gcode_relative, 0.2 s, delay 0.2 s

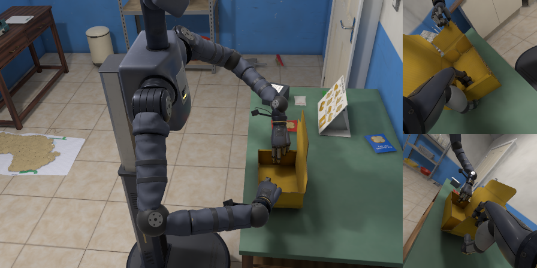R 418 -188 941, 13 49 -86, 20 84 50, 28, tips 16 17 107, 16 76 108, 6 43 74, -10 40 66, -22 39 60. L 459 123 870, 3 -2 -100, -3 100 -2, 35, tips 15 -22 125, 24 -72 125, 6 -72 126, -9 -40 65, -22 -40 60. Base. Camera 385 -1195 1987, -14 79 -60, 99 13 -6

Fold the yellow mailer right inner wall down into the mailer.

T1 G91 G1 X2.8 Y-8.3 Z13.7 A-1.2 B0.3 C-3.6 S27.8
